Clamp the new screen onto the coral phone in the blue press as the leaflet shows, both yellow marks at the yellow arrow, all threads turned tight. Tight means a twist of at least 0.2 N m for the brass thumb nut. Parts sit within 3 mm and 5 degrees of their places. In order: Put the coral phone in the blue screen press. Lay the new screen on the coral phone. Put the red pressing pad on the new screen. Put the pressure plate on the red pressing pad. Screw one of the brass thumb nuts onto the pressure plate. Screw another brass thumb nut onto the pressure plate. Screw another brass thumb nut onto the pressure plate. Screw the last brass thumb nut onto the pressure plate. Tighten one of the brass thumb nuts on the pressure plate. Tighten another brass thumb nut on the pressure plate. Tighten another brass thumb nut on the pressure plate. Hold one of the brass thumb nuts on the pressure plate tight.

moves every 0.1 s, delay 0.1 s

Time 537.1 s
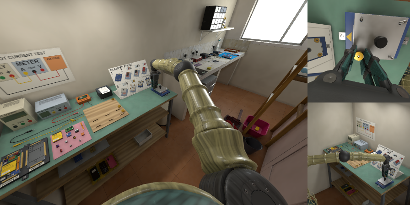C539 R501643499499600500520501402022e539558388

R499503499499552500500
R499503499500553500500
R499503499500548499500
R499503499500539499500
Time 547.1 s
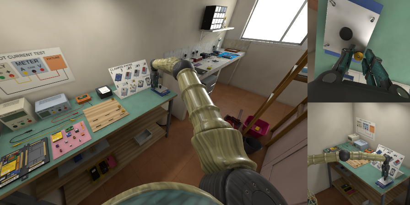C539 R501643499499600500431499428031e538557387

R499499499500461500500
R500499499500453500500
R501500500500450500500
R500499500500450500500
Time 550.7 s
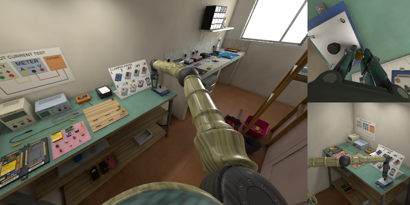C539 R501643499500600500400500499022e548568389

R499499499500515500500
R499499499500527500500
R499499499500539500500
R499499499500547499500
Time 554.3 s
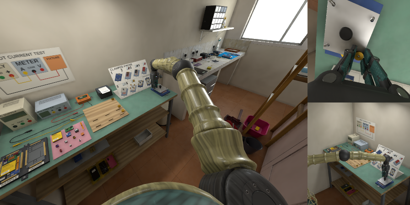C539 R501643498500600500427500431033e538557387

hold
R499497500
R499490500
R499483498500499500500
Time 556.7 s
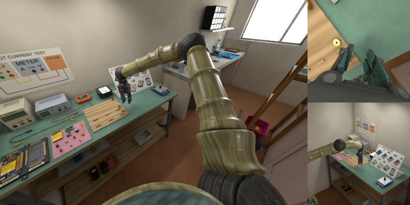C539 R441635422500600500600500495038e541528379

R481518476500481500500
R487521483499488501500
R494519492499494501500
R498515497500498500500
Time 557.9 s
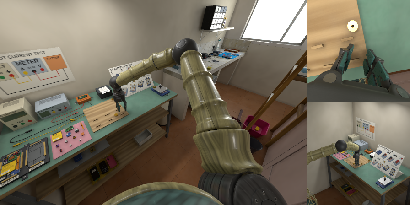C539 R434645414500600500598500519038e535532381

R495497494500484500500
R495498494500475500500
R494499493500465500500
R493499492500456500500
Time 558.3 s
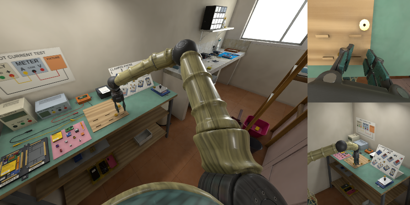C539 R432644411500600500585500553038e536535382

R492499491500453500500
R492499491499452500500
R492500491499451500500
R492500491500451501500
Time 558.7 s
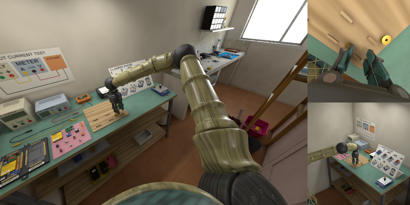C539 R429644407500600500527500596038e536540383

R493500491500454501500
R494500492500458500500
R494500494500466500500
R494501494500475500500
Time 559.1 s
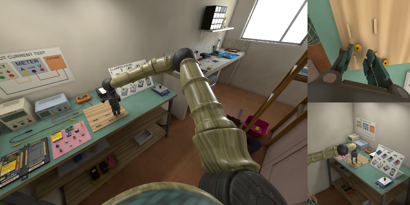C539 R426644404500600500460500592038e536543384

R495502494500486500500
R495504494500494500500
R497503496
hold
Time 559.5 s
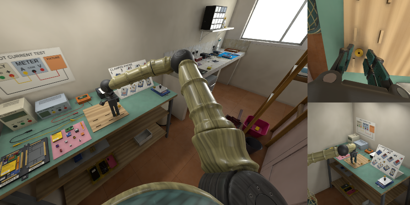C539 R424646402500600500452500588038e535545385

hold
R500502500500502500500
R499504500500504500500
R499505500500505500500
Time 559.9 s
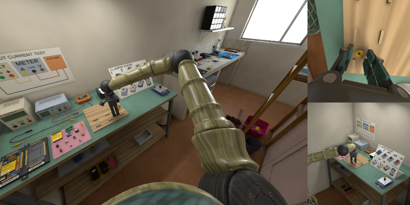C539 R424647402500600500456500590038e534545385

R500505500500504500500
R500507500
R500508500
R500506499
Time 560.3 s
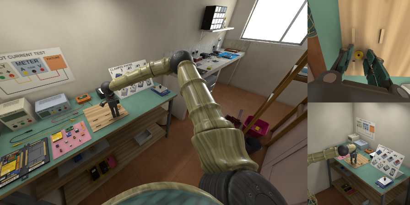C539 R424650402500600500458500591038e534546385

hold
hold
R499499500500500500475
hold
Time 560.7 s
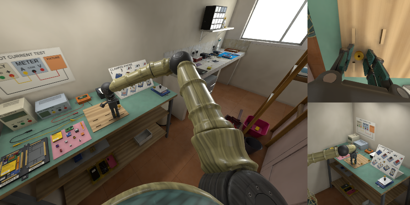C539 R424650402500600500458500591032e533546385

hold
hold
hold
hold
R500493499
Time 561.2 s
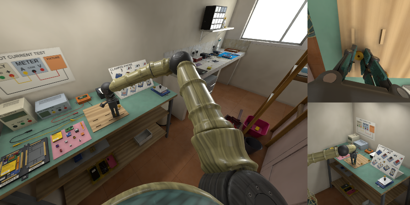C539 R424650402500600500458500591022e533546385

R500486499
R500477500
R500471500
R500468500
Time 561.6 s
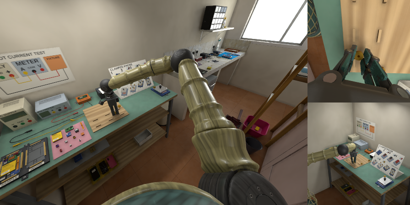C539 R424641402499600500458500591022e535542384

R500469500
R499474500
R500481500
R500490500
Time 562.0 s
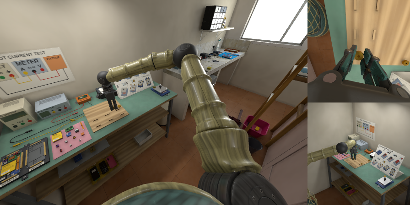C539 R424630402500600500458500591022e537537382

hold
hold
hold
hold
hold
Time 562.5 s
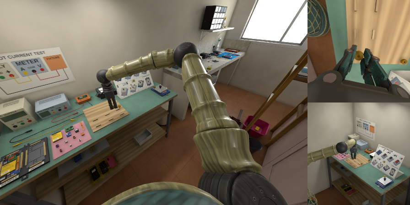C539 R424629402500600500458500591022e537536382

R500500500
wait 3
B503500498
B512500490
B525500480
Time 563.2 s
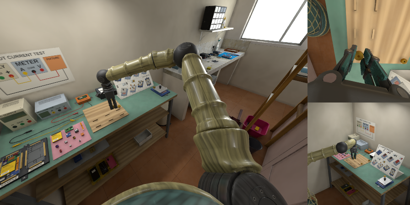C539 R424629402500600501458499591022e537536383

R501502502499501500500 B537499471
B546498464
B552498461
B554498460
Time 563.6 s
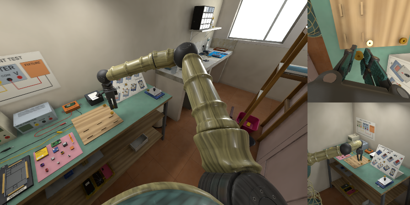C539 R424629402500600500459500591022e536537380

R499500500 B552498460
B548498463
B540499470
B528499480
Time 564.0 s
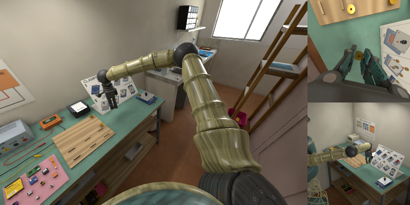C539 R424630402500600499459501591022e537537380

B515500488
R499497497
R499498497
hold
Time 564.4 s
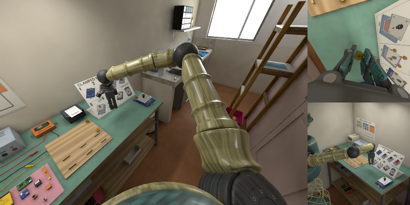C539 R424629402500600500459500591022e537537383

hold
hold
hold
hold
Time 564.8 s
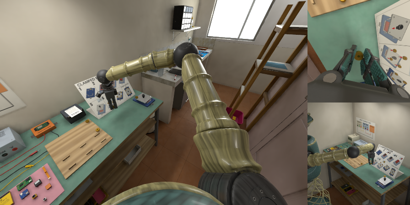C539 R424629402500600500459500591022e537537382

hold
hold
R506500505500498500500
R513500511500495500500
R522500517500488500500
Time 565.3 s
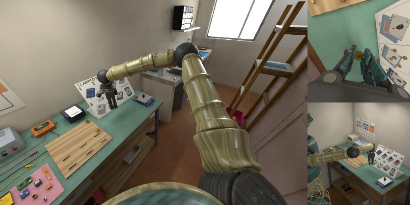C539 R427629405500600500455500589022e540537383

R529500523500481500500
R534500527500474500500
R537500530500469500500
R538500532500468500500
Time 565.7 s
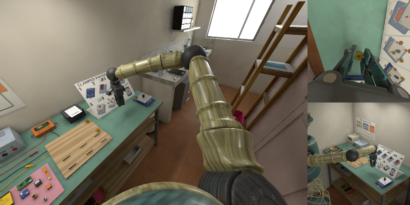C539 R439629414499600500429500571022e553541384

R538500532500467500500
R538500531500467500500
R538500531501467499500
R539500532501467499500
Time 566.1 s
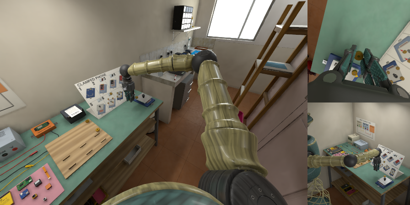C539 R459630431500600500402500521022e566547384

R538500531500468500500
R539500531500467500500
R538501531500467500500
R536502530501468499500
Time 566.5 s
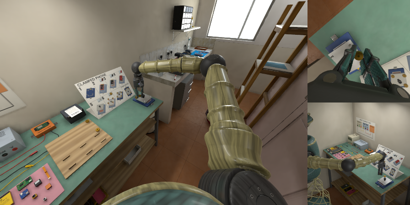C539 R474630443499600499403499478022e576551382

R534502528501471499500
R529503524500479500500
R523504519500487500500
R514507511501493500500
